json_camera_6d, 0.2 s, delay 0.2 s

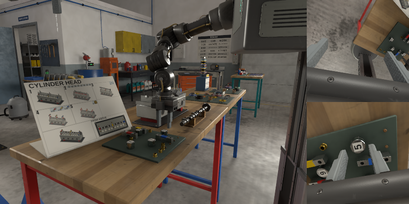R 48 101 897, 0 98 21, 84 11 -53, 42. L -261 -225 448, 0 98 21, 28 -20 94, 110. Base. Camera 343, 0 -98 -21
{"right": {"position": [0.048, 0.101, 0.897], "rotation": [0.545, -0.177, 0.820, 0.839, 0.113, -0.533], "gripper": 0.042}, "left": {"position": [-0.261, -0.225, 0.448], "rotation": [-0.960, -0.057, 0.274, 0.280, -0.202, 0.939], "gripper": 0.110}, "base": [0.000, 0.000, 0.000]}

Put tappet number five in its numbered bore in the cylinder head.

{"right": {"position": [0.049, 0.113, 0.900], "rotation": [0.552, -0.176, 0.815, 0.834, 0.115, -0.540], "gripper": 0.042}, "left": {"position": [-0.260, -0.225, 0.448], "rotation": [-0.960, -0.057, 0.274, 0.280, -0.202, 0.939], "gripper": 0.110}, "base": [0.000, 0.000, 0.000]}
